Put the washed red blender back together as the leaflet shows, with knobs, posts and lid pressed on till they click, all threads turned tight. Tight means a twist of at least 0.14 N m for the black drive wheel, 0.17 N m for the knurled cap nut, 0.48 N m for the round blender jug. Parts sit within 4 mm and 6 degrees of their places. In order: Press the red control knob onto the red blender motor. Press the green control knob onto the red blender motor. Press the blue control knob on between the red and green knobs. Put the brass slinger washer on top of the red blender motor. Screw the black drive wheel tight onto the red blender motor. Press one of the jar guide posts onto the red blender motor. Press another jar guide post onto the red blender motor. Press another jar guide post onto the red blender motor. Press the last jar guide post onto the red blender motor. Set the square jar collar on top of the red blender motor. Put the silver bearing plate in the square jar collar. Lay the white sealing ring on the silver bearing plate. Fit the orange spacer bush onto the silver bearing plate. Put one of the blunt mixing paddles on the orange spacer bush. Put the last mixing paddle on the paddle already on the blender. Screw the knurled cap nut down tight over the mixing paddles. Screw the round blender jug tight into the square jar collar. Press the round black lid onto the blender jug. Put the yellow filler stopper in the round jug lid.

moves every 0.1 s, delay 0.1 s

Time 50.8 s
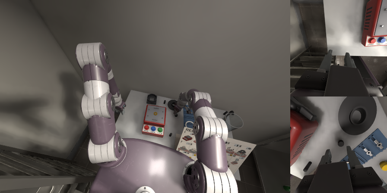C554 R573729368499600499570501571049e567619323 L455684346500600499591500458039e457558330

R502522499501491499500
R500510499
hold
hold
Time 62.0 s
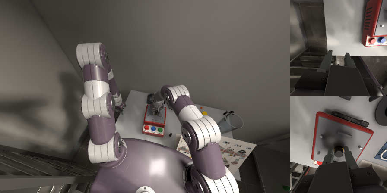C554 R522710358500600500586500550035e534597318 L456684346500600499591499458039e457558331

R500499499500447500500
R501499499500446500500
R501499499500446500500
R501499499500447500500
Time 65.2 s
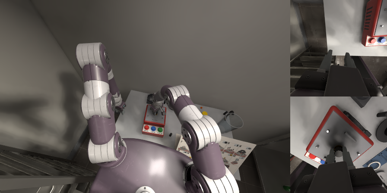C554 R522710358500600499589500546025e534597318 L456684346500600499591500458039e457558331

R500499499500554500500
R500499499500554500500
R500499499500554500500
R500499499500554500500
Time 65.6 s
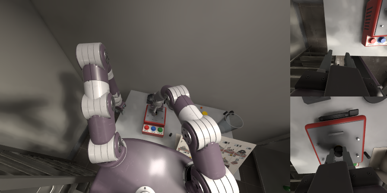C554 R522710358500600499594500467025e534597318 L456684346500600499591500458039e457558331

R500499499500553500500
R500499499500553500500
R500499499500554500500
R500499499500554500500
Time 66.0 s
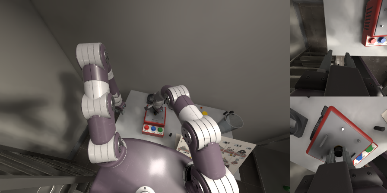C554 R522710358500600499541499409025e534597318 L456684346500600499591500458039e457558331

R500499499500554500500
R500499499500554500500
R500499499500554500500
R500499499500553500500
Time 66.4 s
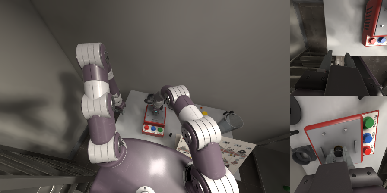C554 R522710358500600500462500408025e534597318 L456684346500600499591500458039e457558331

R500499499500550500500
R500499499500531500500
R500499499500511500500
hold
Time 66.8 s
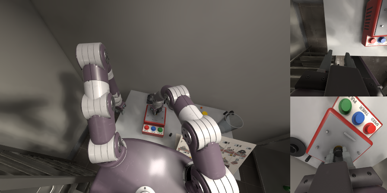C554 R522710358500600500417500444025e534597318 L456684346500600499591500458039e457558331

hold
R500499499500500500510
hold
hold
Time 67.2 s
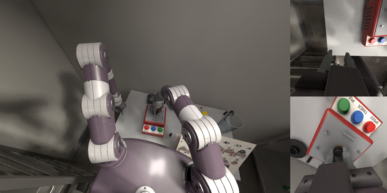C554 R522710358500600500417500444035e534597318 L456684346500600499591499458039e457558331

hold
R501499498500496500500
R501499498500477500500
R501499499500457500500
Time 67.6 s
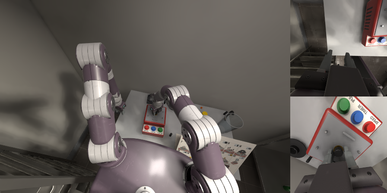C554 R522710358500600500421500439035e534597318 L456684346500600499591499458039e457558331

R501499499500448500500
R501500499500447500500
R501500499500447500500
R501499499500446500500
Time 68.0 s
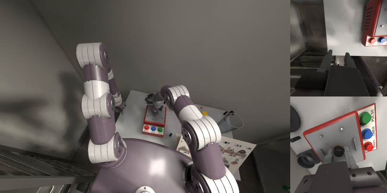C554 R522710358500600500486500401035e534597318 L456684346500600499591499458039e457558331

R500499498500446500500
R500499498500447500500
R501499499499447500500
R501499499499447500500
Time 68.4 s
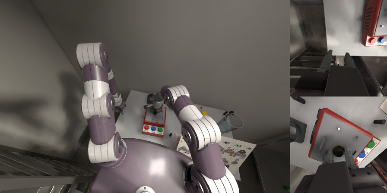C554 R522710358501600499570499429035e534597318 L456684346500600499591499458039e457558331

R501499499500446500500
R501499498500446500500
R501499499500447500500
R500499499500447500500
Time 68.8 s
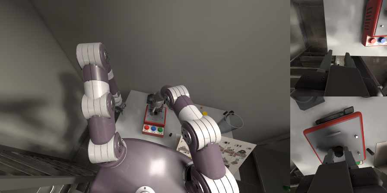C554 R522710358501600499600499492035e534597318 L456684346500600499591499458039e457558331

R500499499500446500500
R501499499500446500500
R501499499500447500500
R501499499500447500500
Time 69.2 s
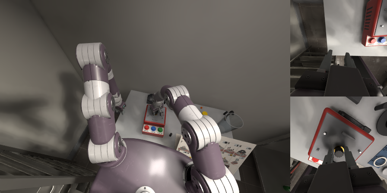C554 R522710358500600500575500567035e534597318 L456684346500600499591499458039e457558331

R500499499500446500500
R500499499500446500500
R501499498500447500500
R501499498500447500500
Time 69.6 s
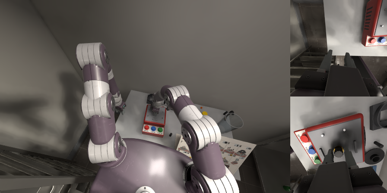C554 R522710358500600500503500600035e534597318 L456684346500600499591499458039e457558331

R501499499500447500500
R500499499500447500500
R501499499500446500500
R501499499500446500500
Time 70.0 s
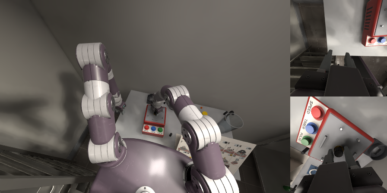C554 R522710358500600499430501571035e534597318 L456684346500600499591499458039e457558331

R501499499500447500500
R500499498500450501500
R500499498500469501500
R501499499501489500465
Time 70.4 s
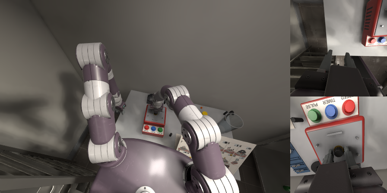C554 R522710358500600499400500505035e534597318 L456684346500600499591499458039e457558331

hold
hold
R500499499500501500500
R500499499500504500500
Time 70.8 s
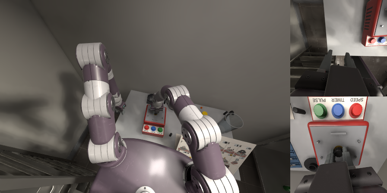C554 R522710358500600500400500500025e534597318 L456684346500600499591500458039e457558331

R500499499500523500500
R500499499500543500500
R500499499500552500500
R500499499500554500500
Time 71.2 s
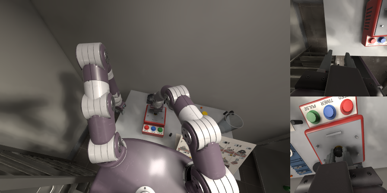C554 R522710358500600500414500552025e534597318 L456684346500600499591500458039e457558331

R500499499500554500500
R500499499500553500500
R500499499500553500500
R500499499500554500500
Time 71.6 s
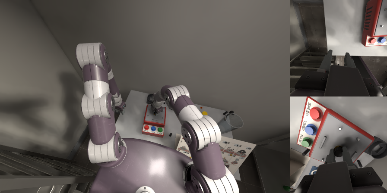C554 R522710358500600500468500595025e534597318 L456684346500600499591500458039e457558331

R500499499500554500500
R500499499500554500500
R500499499500554500500
R500500499500554500500
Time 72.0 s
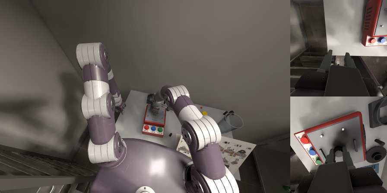C554 R522710358500600500547500588025e534597318 L456684346500600499591500458039e457558331

R500500499500553500500
R500500499500553500500
R500500499500554500500
R500500499500554500500
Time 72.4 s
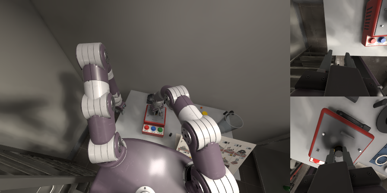C554 R522710358501600499596500527025e534597318 L456684346500600499591500458039e457558331

R500500499500554500500
R500500499500554500500
R500500499500554500500
R500500499500554500500
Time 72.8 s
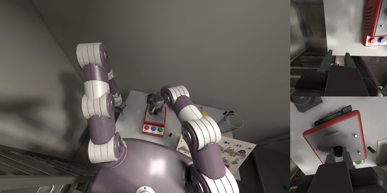C554 R522710358500600499585499448025e534598318 L456684346500600499591500458039e457558331

R500500499500553500500
R500500499500553500500
R500500499500554500500
R500500499500554500500
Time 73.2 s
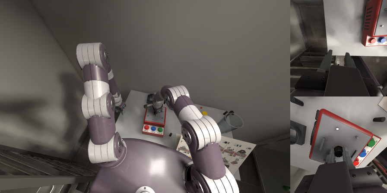C554 R522710358500600499522499402025e534598318 L456684346500600499591500458039e457558331

R500500499500554500500
R500500499500554500500
R500500499500554500500
R500500499500550500500
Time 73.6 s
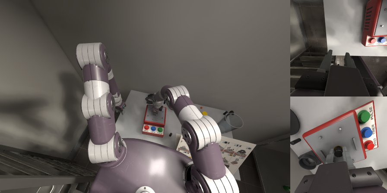C554 R522710358500600500444500417025e534597318 L456684346500600499591500458039e457558331

R500500499500531500500
R500500499500511500500
hold
hold
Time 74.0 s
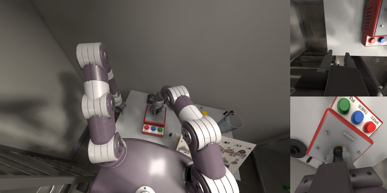C554 R522710358500600500417500444025e534597318 L456684346500600499591500458039e457558331

R500499499500500500500
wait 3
R500499499500500500510
hold
hold
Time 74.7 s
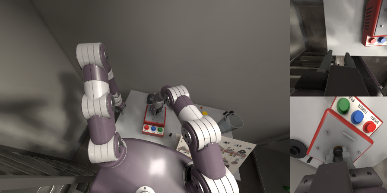C554 R522710358500600500417500445035e534597318 L456684346500600499591499458039e457558331

hold
R502499498500498500500
R502499498500482501500
R501500498500462501500
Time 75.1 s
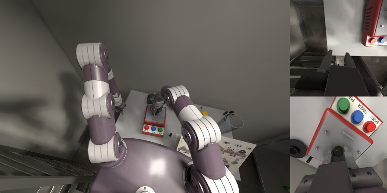C554 R522710358500600500419500441035e534597318 L456684346500600499591499458039e457558331

R500500499500452500500
R500499499500450500500
R501499499500449500500
R501499499500449500500
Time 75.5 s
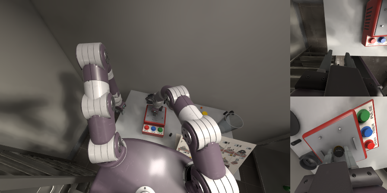C554 R522710358500600500478500403035e534597318 L456684346500600499591499458039e457558331

R501499498500449500500
R501499498500450500500
R501499499500450500500
R500499499500449500500
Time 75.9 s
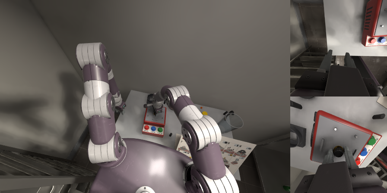C554 R522710358500600499552500414035e534597318 L456684346500600499591499458039e457558331

R500499499500449500500
R501499499500449500500
R501499499500450500500
R501499499500451500500
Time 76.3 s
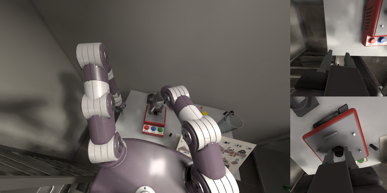C554 R522710358500600500597500475035e534597318 L456684346500600499591499458039e457558331

R501499499500467500500
R501499498500487500465
hold
hold
